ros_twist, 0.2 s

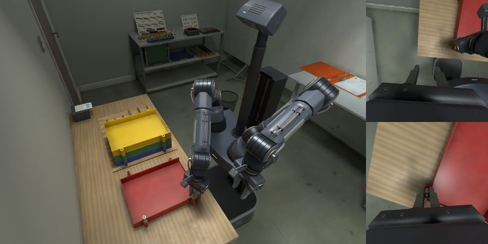R 406 223 84, 16 7 -99, 42 -91 0, 13. L 300 381 281, 14 0 -99, -1 -100 0, 40. Base. Camera 680 663 977, -34 -68 -65, -90 44 0

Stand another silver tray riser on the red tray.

right_twist: {linear: {x: -0.001, y: 0.001, z: -0.026}, angular: {x: 0.00, y: 0.00, z: 0.00}}
right_gripper: {position: 0.000}
left_twist: {linear: {x: 0.000, y: 0.000, z: 0.000}, angular: {x: 0.00, y: 0.00, z: 0.00}}
left_gripper: {position: 0.040}
cmd_vel: {linear: {x: 0.000, y: 0.000}, angular: {z: 0.00}}
